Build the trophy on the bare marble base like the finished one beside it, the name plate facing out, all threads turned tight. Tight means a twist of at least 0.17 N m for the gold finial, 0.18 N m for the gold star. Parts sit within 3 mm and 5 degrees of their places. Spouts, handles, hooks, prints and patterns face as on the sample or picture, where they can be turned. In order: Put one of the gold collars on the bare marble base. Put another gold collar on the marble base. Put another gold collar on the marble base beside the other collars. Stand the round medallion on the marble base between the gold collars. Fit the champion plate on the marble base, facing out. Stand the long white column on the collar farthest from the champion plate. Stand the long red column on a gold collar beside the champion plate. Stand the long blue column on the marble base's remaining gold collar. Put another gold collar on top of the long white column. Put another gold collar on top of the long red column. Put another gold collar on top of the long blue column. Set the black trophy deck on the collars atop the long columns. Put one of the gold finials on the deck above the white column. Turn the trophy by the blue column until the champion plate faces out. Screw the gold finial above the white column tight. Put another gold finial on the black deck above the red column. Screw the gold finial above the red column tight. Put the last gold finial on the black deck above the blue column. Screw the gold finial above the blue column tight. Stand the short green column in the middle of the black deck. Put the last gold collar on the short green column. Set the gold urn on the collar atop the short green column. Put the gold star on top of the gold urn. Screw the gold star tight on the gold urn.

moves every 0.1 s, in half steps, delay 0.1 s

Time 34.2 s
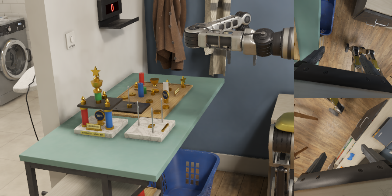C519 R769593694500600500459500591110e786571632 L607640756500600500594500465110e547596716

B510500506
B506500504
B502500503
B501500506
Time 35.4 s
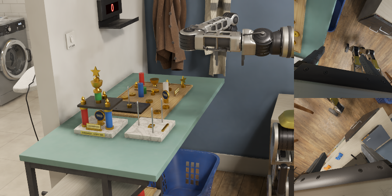C519 R761593725500600500441500581110e791570668 L590640753500600500599500485110e540596703

B516501571
B517502575
L498502500 B518502578
B519501581
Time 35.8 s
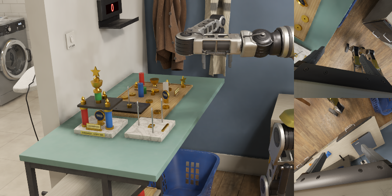C519 R746593752500600500425500567110e787570702 L573640742500600500600500506110e535596682

L500500498 B519501582
B518501582
R498500499 B518502581
B518502580
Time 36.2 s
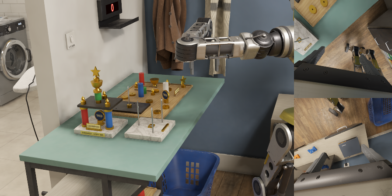C519 R722593777500600500411500546110e774570739 L557640725500600500595500530110e534596657

B518501577
B517501574
B516501569
B514501564
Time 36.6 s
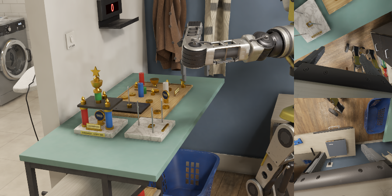C519 R694593795500600500403500524110e754570770 L546640706500600500586500552110e540596634

B513501558
R503500500 L501500501 B512500551
B510500544
B508500536
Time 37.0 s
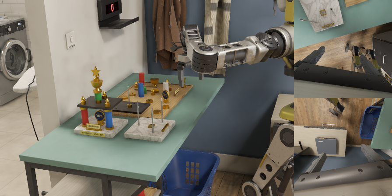C519 R671593804500600500400500507110e733570790 L540640690500600500575500566110e547596619

B506500528
L500500500 B504500519
R503500500 B503500510
L500500503
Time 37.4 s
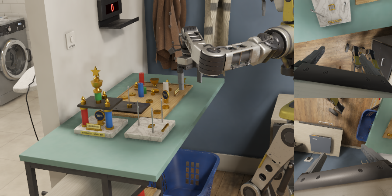C519 R659593807500600500400500498110e722570799 L539641681500600500569500573110e552596611

hold
L500500500
hold
hold
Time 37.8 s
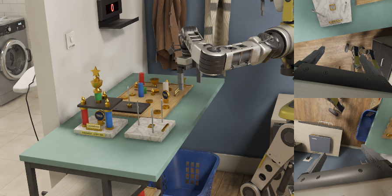C519 R658593807500600500400500497110e722571800 L539641682500600500568500573110e552596611

hold
B500500502
B502500508
B505500517
B507500526
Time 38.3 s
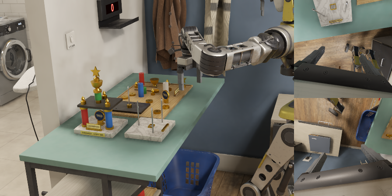C519 R657593807500600500400500496110e721571800 L539640680500600500568500574110e553596610

B509500536
R499500498 L501500497 B511501545
R497500499 B513501552
B515501559
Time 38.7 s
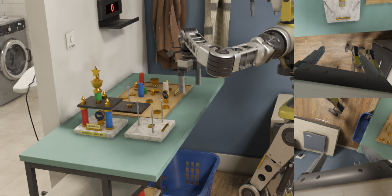C519 R642593809500600500401500486110e706571809 L538640671500600500560500580110e559596603

B517501565
B518501571
B519501575
B520501578
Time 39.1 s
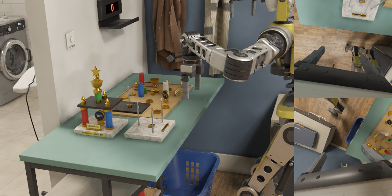C519 R614593809500600500406500467110e677570821 L539641653500600500543500590110e572596590

B521501580
R498500500 B521502581
B520502581
B520502579
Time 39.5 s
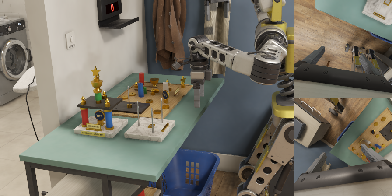C519 R580593801500600500416500445110e638570828 L544640631500600500520500598110e592596578

L502500498 B519501576
B519501573
L500500500 B517501568
B516501562
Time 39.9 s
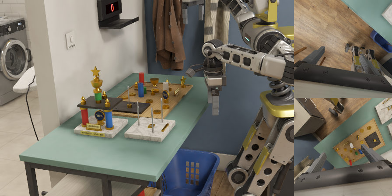C519 R550593786500600500431500427110e600570825 L555641612500600500497500600110e614596572

B514501556
R502500500 B512501549
R502500501 B510500540
L499500502 B508500531
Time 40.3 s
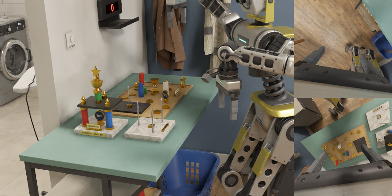C519 R530593770500600500445500417110e573570818 L565641600500600500480500598110e630596571

R501500503 B506500522
B503500512
L500500500
R501500503
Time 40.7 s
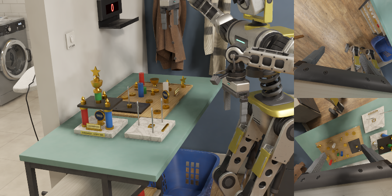C519 R523593762500600500451500413110e563571813 L570641596500600500473500596110e637596571

hold
R500500500
hold
hold
E499501
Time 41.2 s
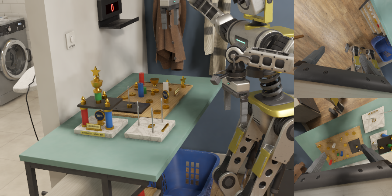C519 R523593763500600500451500413110e563571814 L570641596500600500473500596110e637596571

E486512
E458535
E425562
E399583
E392589
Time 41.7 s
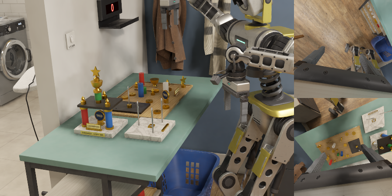C519 R523593763500600500451500413110e563571814 L570641596500600500473500596110e637596571

E405578
E436553
hold
hold
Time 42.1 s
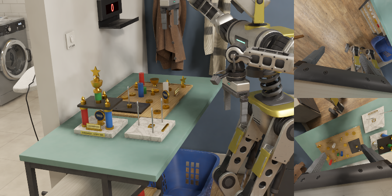C519 R523593763500600500451500413110e563571814 L570641596500600500473500596110e637596571

hold
hold
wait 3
R498502500500502500500
R487506499498508500500
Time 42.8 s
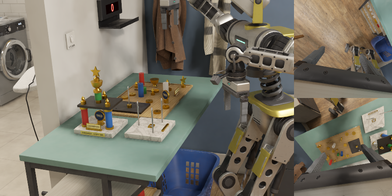C519 R523593763500600500451500413110e563571814 L570641596500600500473500596110e637596571

R473512498496516499500
R458518497493526497500
R446528496493534497500e475510491
R432538499493542497500e469514489
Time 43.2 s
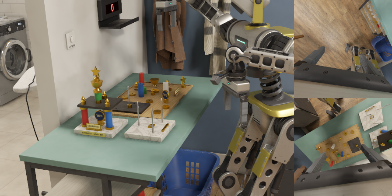C519 R518595763501600497441498419110e561571813 L570641596500600500473500596110e637596571

R423550503493550495500e469516489
R416560511495554497500e468518487
R414572518497558497500e468522487
R416580526500560498500e469528489
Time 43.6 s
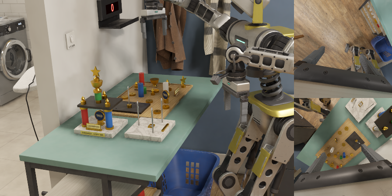C519 R502605763502600492416497445110e554574810 L570641596500600500473500596110e637596571

R419588533502560498500e471526488
R427592539504558499500e471530488
R438592543508554498500e475532489
R451586544508548500500e480532492
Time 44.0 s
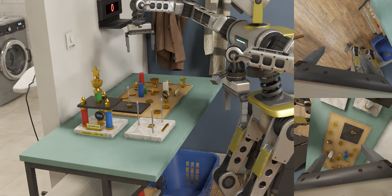C519 R485624770501600492401500487110e547580807 L570641596500600500473500596110e637596571

R463576543508542500500e484528493
R472562539508534500500e488522494
R482546529506524501500e491518496
R489528517504514501500
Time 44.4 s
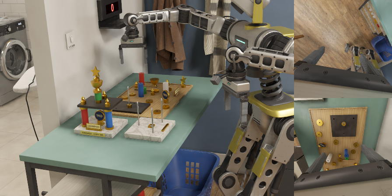C519 R476641779501600498402501519110e543586805 L570641596500600500473500596110e637596571

R495512507
hold
hold
R508480490497500503500
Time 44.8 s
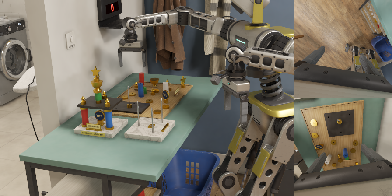C519 R475645782500600500403500525110e543587805 L570641596500600500473500596110e637596571

R517466478493502504500
R534486453487502505500
R549522429479504507500
R558542421475504506500
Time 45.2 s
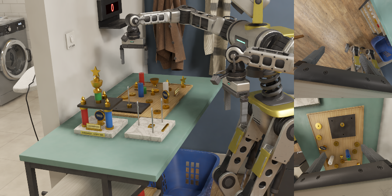C519 R479641776498600495403499526110e546587808 L570641596500600500473500596110e637596571

R559544419475504506500
R557546419475504506500
R554550424477504505500
R550558431479504505500
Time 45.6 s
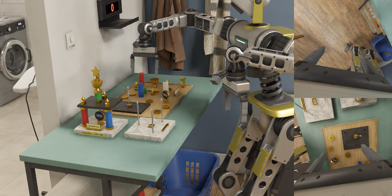C519 R491650759492597477404499529110e553593814 L570641596500600500473500596110e637596571

R543566439481502506460
R536574451483502506460
R526578463486502503460e497510497
R517578478492502502500e486508493
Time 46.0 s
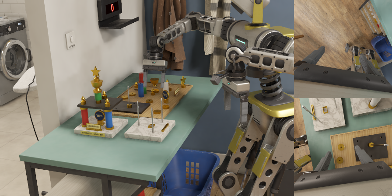C519 R500664745487592464405499531070e556597816 L570641596500600500473500596110e637596571

R509572488e479508490
R503558495498500500500e483508489
R500540500
R500528502
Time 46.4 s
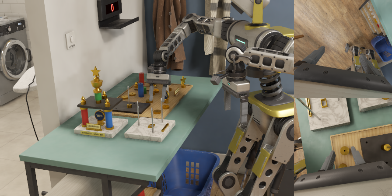C519 R503679742486591460405500532050e553599814 L570641596500600500473500596110e637596571

R500520500
R500510500
hold
R500500500
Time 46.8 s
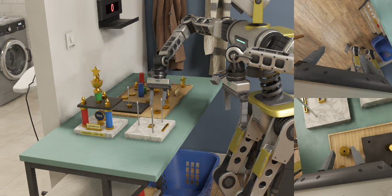C519 R503684742486591460405500532050e551600813 L570641596500600500473500596110e637596571

hold
hold
R498520500
R498538498
R498538500
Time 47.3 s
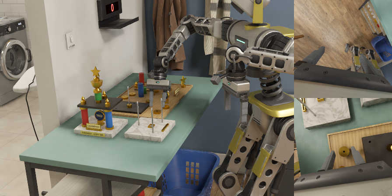C519 R503687742486591460405500532050e550600812 L570641596500600500473500596110e637596571

R500526500
R500514500
hold
hold
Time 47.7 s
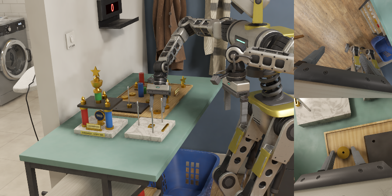C519 R503692742486591460405500532050e548602810 L570641596500600500473500596110e637596571

R500500500500500500460
R500500500500500500460
R500500500500500500463
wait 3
R500474500
